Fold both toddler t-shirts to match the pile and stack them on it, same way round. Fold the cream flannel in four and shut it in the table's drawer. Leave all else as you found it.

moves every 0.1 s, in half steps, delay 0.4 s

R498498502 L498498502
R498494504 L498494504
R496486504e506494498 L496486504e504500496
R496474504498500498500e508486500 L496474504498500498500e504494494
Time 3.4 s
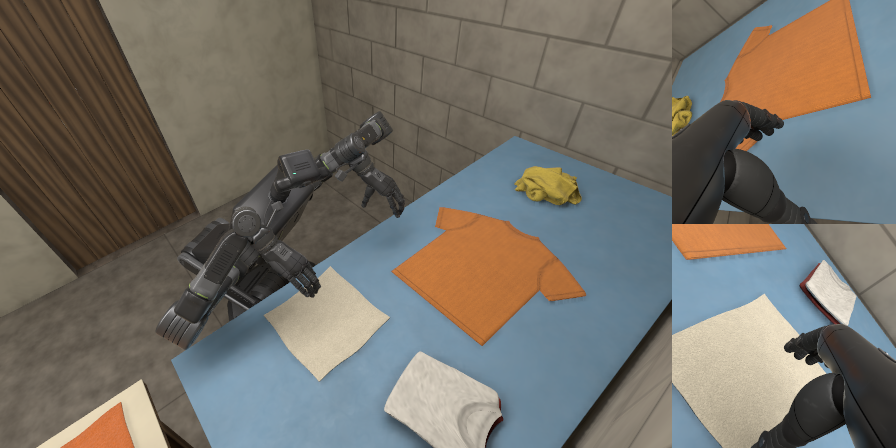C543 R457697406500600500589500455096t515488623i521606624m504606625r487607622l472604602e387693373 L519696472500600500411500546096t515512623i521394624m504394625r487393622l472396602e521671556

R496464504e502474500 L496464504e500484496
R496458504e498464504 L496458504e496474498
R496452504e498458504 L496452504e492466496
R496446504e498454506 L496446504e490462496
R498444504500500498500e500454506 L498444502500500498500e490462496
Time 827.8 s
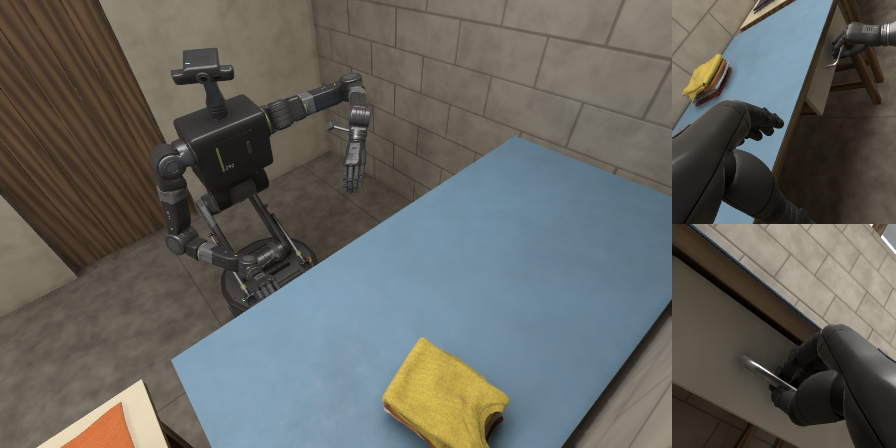C543 R434751425555547430528412463000t514543623i521550624m504547624r488547620l473555609e328742497 L495698514496599486521514597096t515513623i521394624m504394625r487393622l472397603e501659621

R498496500r500499500
hold
hold
Rr500499500
hold
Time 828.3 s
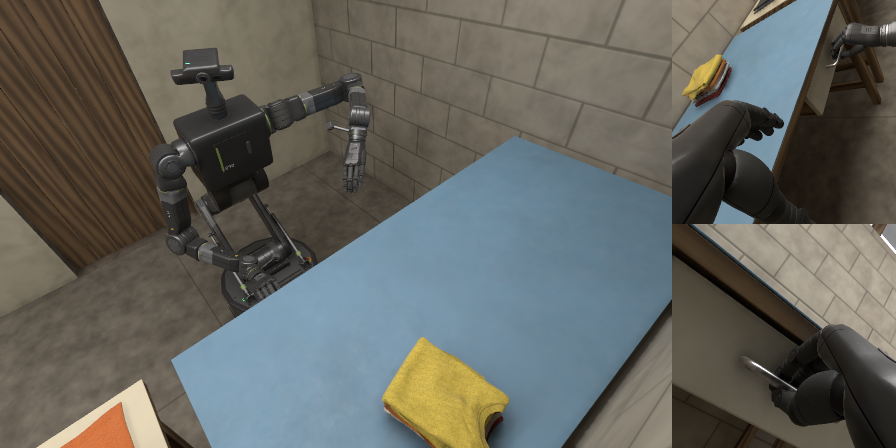C543 R434751425555546430528411463000t514543623i521550624m504547624r488546620l473555609e328742497 L495698514496599486521514597096t515513623i521394624m504394625r487393622l472397603e501659621

R498498500500500500500
hold
hold
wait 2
R498498500500500500500
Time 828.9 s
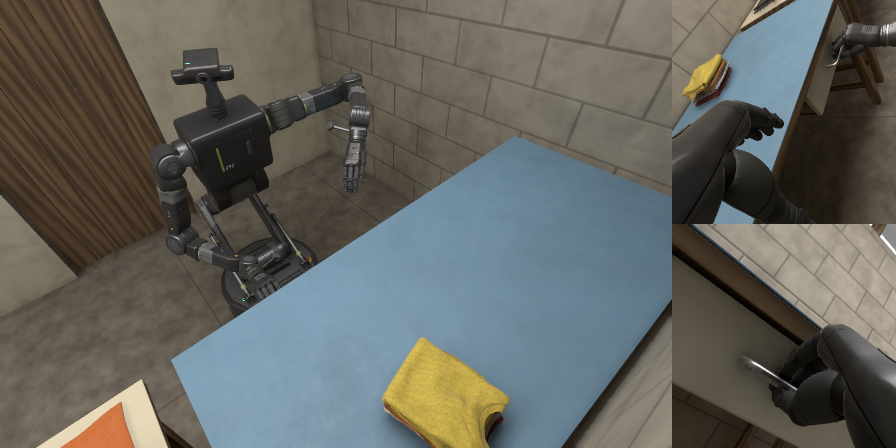C543 R434751425555546430528411463000t514543623i521550624m504547624r488545620l473555609e328742496 L496698514496599486521514597096t515513623i521394624m504394625r487393622l472397603e501659621

hold
Rt504523488
Ri499491496
Rt503521489i499492496m500498498r500501500l500499500
R498492498t502508495i500501499m500506500r500504500l499504500
R498490498502500500500t500487501i501514502m499513502r498521502l499512501
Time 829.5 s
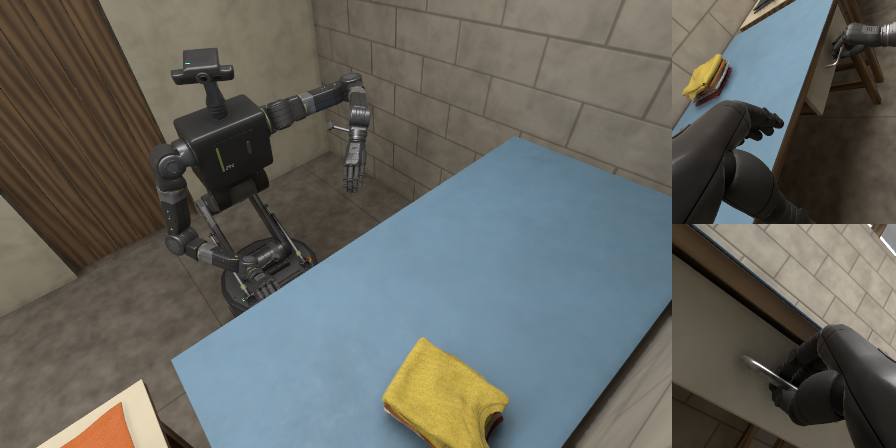C543 R434751425555546430528411464000t514544622i522550624m504548624r488545621l473555609e328742496 L496698514496599486521514597096t515513623i521394624m504394625r487393622l472397603e501659621

Rt500476502i501519502m499523503r499524501l500517500
Rt500476502i500520502m500517502r500519501
R496502502502500502500m501512500r501510500l501508499
Rt500495500i499510500m501508500r501505500
Rt500501500i499508500m501506500
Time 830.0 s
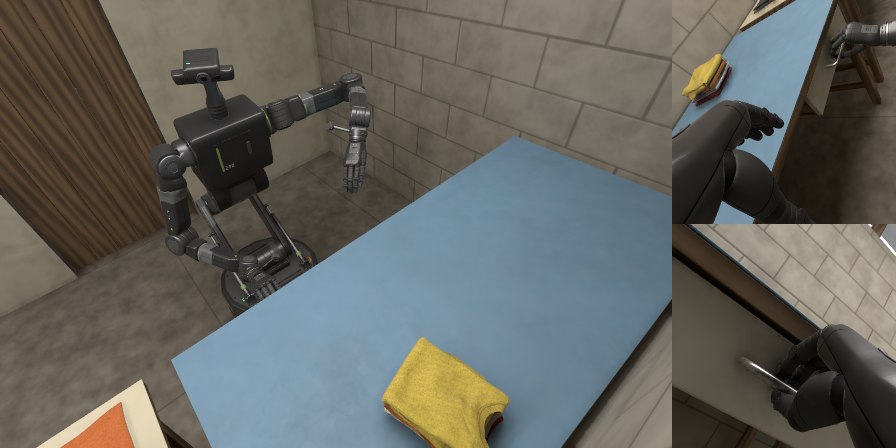C543 R434750424555546430528411463013t514533623i523561625m503561625r486562622l472566610e328742496 L496698514496599486521514597096t515513623i521394624m504394625r487393622l472397603e501659621

Ri499508500m501505500
Rt500502500i499507501
hold
Rt501501500m500503501
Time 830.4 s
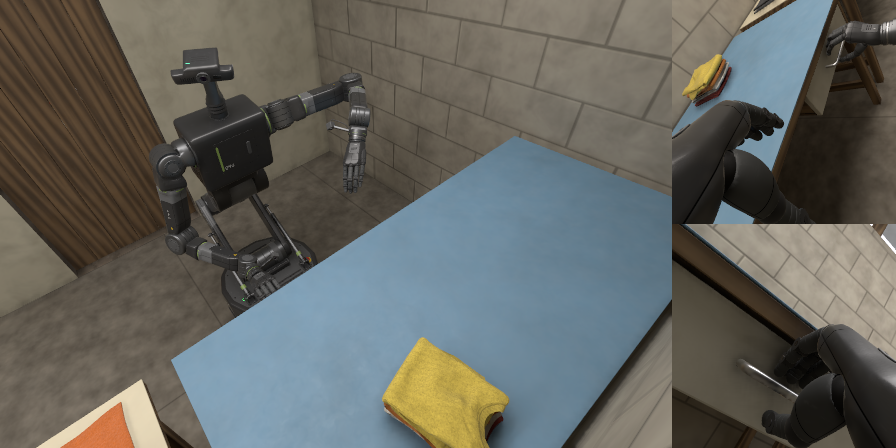C543 R433750425555547431529412463037t514519624i521570624m504571625r488572622l473574609e328742497 L495698515496599486521514597096t515513623i521394624m504394625r487393622l472397603e501659621

R498500498
R498498498m500503502
R496498498i499506502
R496498500m500502501
R496500500i500505501m500501501
R496500500500500502500m500499500
R496500500i501504500m500498499
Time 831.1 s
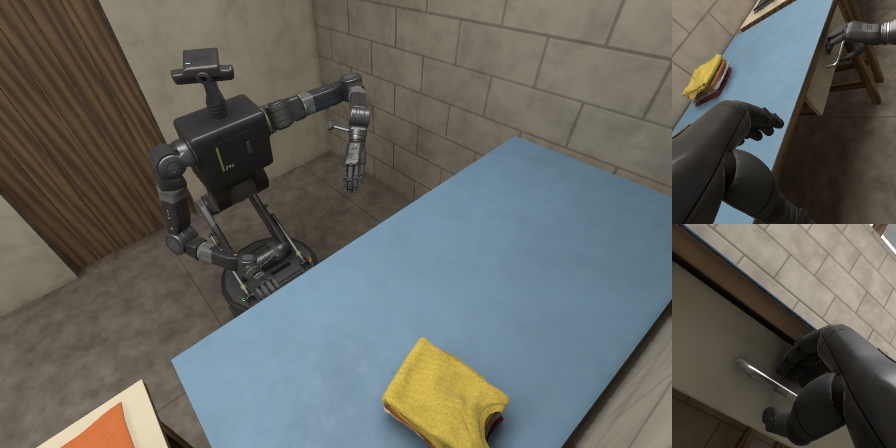C543 R433750425555547431529412463037t515521624i520572625m504573625r488573622l473574609e327742498 L495698514496599486521514597096t515513623i521394624m504394625r487393622l472397603e501659621

R496500502m500498499
Ri501502500
R498500502i500499500
Ri500496499
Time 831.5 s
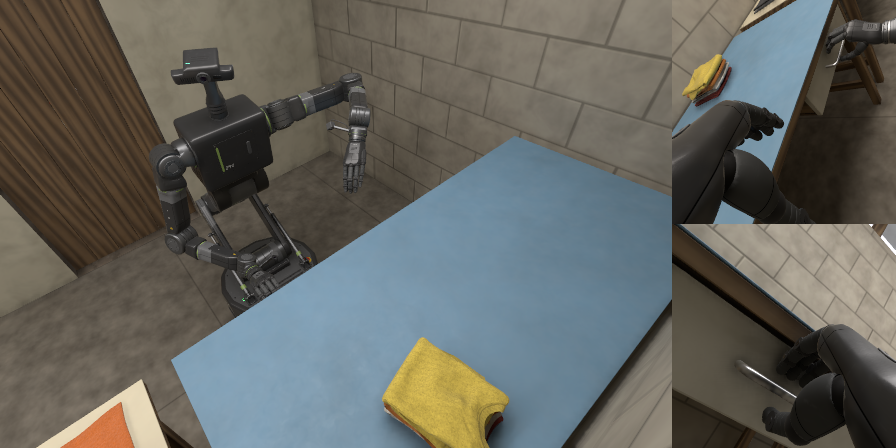C543 R432749425554547431529412463038t515521624i520575626m504574626r488573622l473574609e327742498 L495698514496599486521514597096t515513623i521394624m504394625r487393622l472397603e501659621

hold
R498498500i500497500
hold
Ri500499500
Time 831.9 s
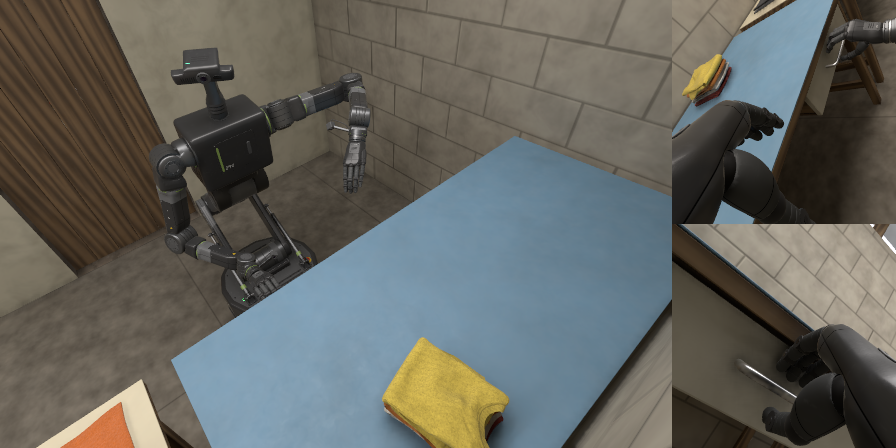C543 R432749426554547431529412463038t515521624i521575626m504573625r488573622l473574609e326742498 L495698514496599486521514597096t515513623i521394624m504394625r487393622l472397603e501659621

Rt500498500i500502500m500501500r500502500l500502500
R494496506t500493500i500507500m500507500r500508500l500508500
R486490514t500490500i500510500m500510500r500510500
R479484525i500508500
R473478529l500503500
R469476533l500503500
R465474537l500503500
